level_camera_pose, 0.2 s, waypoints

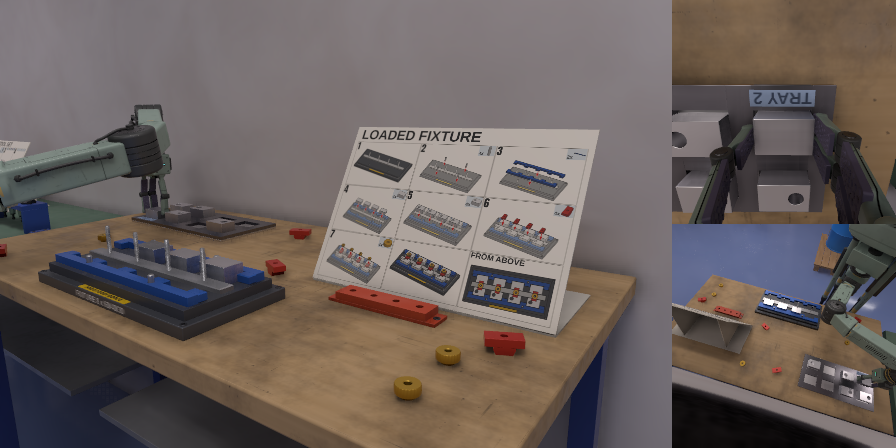R -501 265 1441, 0 100 0, -77 0 64, 60. Base. Camera 1164, 0 22 98, 100 2 0
R375566610500600500423500564060 B500500500

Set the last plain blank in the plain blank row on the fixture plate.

R375566610500600500423500563021
